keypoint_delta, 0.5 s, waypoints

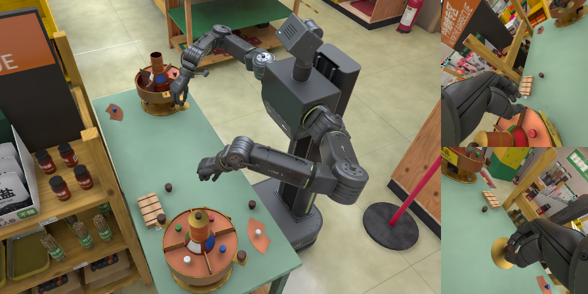R -159 920 1109, 0 100 -1, -67 -1 -74, 12, tips 13 25 104, 20 50 105, 6 49 105, -8 36 47, -18 35 43. L -24 857 653, 0 100 0, 94 0 -35, 10, tips 12 -28 104, 20 -51 105, 6 -51 105, -9 -34 56, -19 -34 49. Base. Camera 1170, 1 74 68, 100 -1 0

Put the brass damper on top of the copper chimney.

R410423680497499489506500517t502511497i499494498m500496498r500500500l500500501 L500500500504500498496500502t500501500i500500500m499500500r500500499l500500499 B500500500
